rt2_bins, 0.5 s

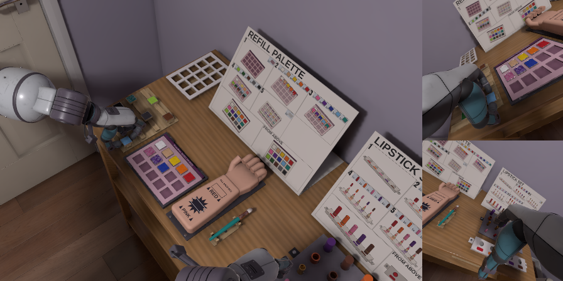R 626 -299 181, 0 0 -100, 100 0 0, 119, tips 21 -14 152, 30 130 154, 6 130 155. L 613 301 16, -1 -1 -100, -100 -8 1, 17, tips 24 -32 133, 25 -84 135, 9 -54 92. Camera 402 -493 1083, 33 49 -81, 83 -55 0

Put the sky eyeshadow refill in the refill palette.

0 128 128 128 128 128 128 0 128 128 128 128 128 128 128 128 128 128 128 128 128 128 128 238 128 124 128 129 134 128 128 128 128
